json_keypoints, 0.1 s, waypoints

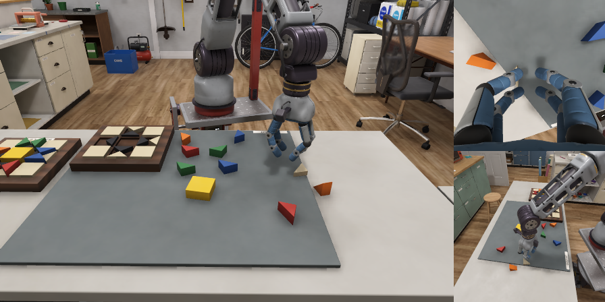R 824 71 71, 0 -1 -100, -71 -70 1, 19, tips 18 -18 146, 18 17 146, -18 18 147, -18 -18 146. Camera 1404 -242 443, -83 22 -50, 26 97 0
{"arm": {"points": [823.6, 72.4, 190.7, 837.5, 84.8, 70.5, 809.8, 57.3, 70.9], "thumb": [18.3, -17.6, 146.4], "index": [18.4, 17.4, 146.4], "middle": [-18.4, 18.0, 146.5], "ring": [-18.4, -17.7, 146.3]}}

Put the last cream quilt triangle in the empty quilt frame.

{"arm": {"points": [837.7, 96.1, 185.2, 852.6, 109.0, 65.3, 824.4, 82.9, 65.1], "thumb": [18.3, -16.2, 146.3], "index": [18.4, 17.5, 146.3], "middle": [-18.4, 18.1, 146.5], "ring": [-18.4, -16.3, 146.2]}}
